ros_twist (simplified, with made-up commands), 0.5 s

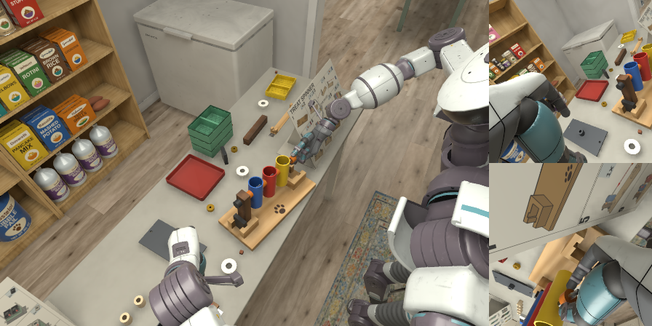R 530 -138 964, 22 97 4, 1 4 -100, 13, tips 21 33 153, 24 78 155, 9 56 78. L 532 429 1153, 14 -14 -98, -77 61 -20, 46, tips 21 -12 153, 21 -103 155, 9 -54 92. Base. Camera 208 632 1907, 38 -53 -76, -85 -53 -6

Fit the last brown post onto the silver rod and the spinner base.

right_twist: {linear: {x: -0.017, y: -0.069, z: 0.003}, angular: {x: 0.01, y: -0.01, z: -0.01}}
right_gripper: {position: 0.025}
right_thumb: {thumb_x: 0.000, thumb_y: -0.015, thumb_z: 0.000}
right_index: {index_x: -0.003, index_y: 0.020, index_z: 0.000}
right_middle: {middle_x: 0.000, middle_y: -0.004, middle_z: 0.027}
left_twist: {linear: {x: 0.000, y: 0.000, z: 0.000}, angular: {x: 0.00, y: 0.00, z: 0.00}}
left_gripper: {position: 0.046}
left_thumb: {thumb_x: 0.000, thumb_y: 0.000, thumb_z: 0.000}
left_index: {index_x: 0.000, index_y: 0.000, index_z: 0.000}
left_middle: {middle_x: 0.000, middle_y: 0.000, middle_z: 0.000}
cmd_vel: {linear: {x: 0.000, y: 0.000}, angular: {z: 0.000}}
